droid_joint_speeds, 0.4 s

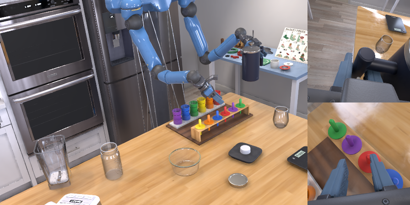R joints -10 29 77 33 -79 129, 667 9 160, 31 60 -74, 89 -46 1, 40. L joints 30 13 122 25 -76 -17, 599 409 319, 88 4 -47, 7 -100 5, 24. Torso joints 826. Base. Camera 2048 -1092 1049, -81 39 -44, 48 87 -11

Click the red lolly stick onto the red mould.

[-0.08, 0.18, -0.39, -0.08, 0.28, 0.13, 0.58, 0.00, 0.00, 0.00, 0.00, 0.00, 0.00, 1.00, 0.000, 0.000, 0.000, 0.000]
